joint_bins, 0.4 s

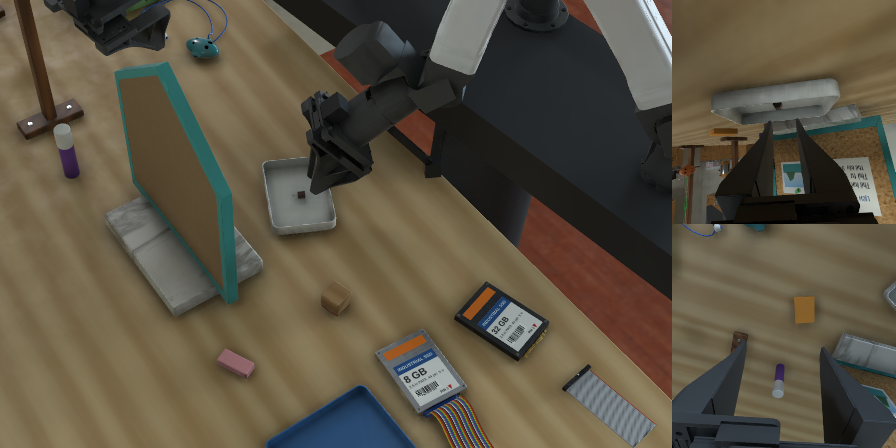R joints 1 30 89 64 92 -1, 399 -300 176, -5 -4 -100, -5 100 -4, 75. L joints 58 37 132 -35 108 15, 321 -39 41, 63 -41 -66, 57 82 2, 24. Camera 958 629 1083, -45 -44 -77, -73 68 4

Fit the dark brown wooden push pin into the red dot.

128 128 128 128 128 128 255 129 146 125 104 128 130 82
